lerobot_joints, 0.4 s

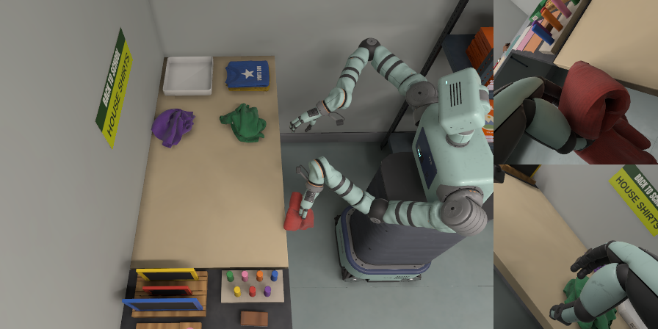R joints 66 81 -56 129 56 -66 87, 530 -208 944, 30 7 -95, 93 22 31, 50, tips 13 8 105, 18 71 105, 3 70 105. L joints 48 -16 -8 85 24 -163 147, 525 94 821, 0 1 -100, -35 -94 -1, 26, tips 13 -21 104, 18 -58 105, 4 -62 104. Torso joints 187. Base. Camera 734 669 2129, 1 -52 -86, -100 0 -1
{"right_j1.pos": 66.3, "right_j2.pos": 80.7, "right_j3.pos": -56.1, "right_j4.pos": 129.2, "right_j5.pos": 55.8, "right_j6.pos": -66.0, "right_j7.pos": 86.6, "right_grip.pos": 62, "right_thumb_x.pos": 12.8, "right_thumb_y.pos": 8.0, "right_thumb_z.pos": 104.7, "right_index_x.pos": 17.9, "right_index_y.pos": 70.7, "right_index_z.pos": 105.4, "right_middle_x.pos": 3.3, "right_middle_y.pos": 70.4, "right_middle_z.pos": 105.3, "left_j1.pos": 48.2, "left_j2.pos": -15.7, "left_j3.pos": -8.2, "left_j4.pos": 85.0, "left_j5.pos": 23.9, "left_j6.pos": -162.8, "left_j7.pos": 146.9, "left_grip.pos": 33, "left_thumb_x.pos": 12.6, "left_thumb_y.pos": -21.0, "left_thumb_z.pos": 103.8, "left_index_x.pos": 17.6, "left_index_y.pos": -58.1, "left_index_z.pos": 104.9, "left_middle_x.pos": 3.7, "left_middle_y.pos": -61.7, "left_middle_z.pos": 104.4, "t1.pos": 186.7, "forward.pos": 0.0, "left.pos": 0.0, "turn_left.pos": 0.0}

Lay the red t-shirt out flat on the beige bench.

{"right_j1.pos": 66.4, "right_j2.pos": 80.6, "right_j3.pos": -56.1, "right_j4.pos": 129.1, "right_j5.pos": 55.8, "right_j6.pos": -66.1, "right_j7.pos": 86.6, "right_grip.pos": 63, "right_thumb_x.pos": 13.0, "right_thumb_y.pos": 7.6, "right_thumb_z.pos": 104.8, "right_index_x.pos": 17.9, "right_index_y.pos": 71.2, "right_index_z.pos": 105.6, "right_middle_x.pos": 3.3, "right_middle_y.pos": 71.4, "right_middle_z.pos": 105.5, "left_j1.pos": 48.3, "left_j2.pos": -15.7, "left_j3.pos": -8.1, "left_j4.pos": 85.1, "left_j5.pos": 23.9, "left_j6.pos": -162.8, "left_j7.pos": 146.8, "left_grip.pos": 32, "left_thumb_x.pos": 12.9, "left_thumb_y.pos": -21.3, "left_thumb_z.pos": 104.5, "left_index_x.pos": 17.6, "left_index_y.pos": -56.7, "left_index_z.pos": 105.5, "left_middle_x.pos": 3.7, "left_middle_y.pos": -60.7, "left_middle_z.pos": 105.6, "t1.pos": 186.6, "forward.pos": -13.4, "left.pos": 7.2, "turn_left.pos": 0.0}
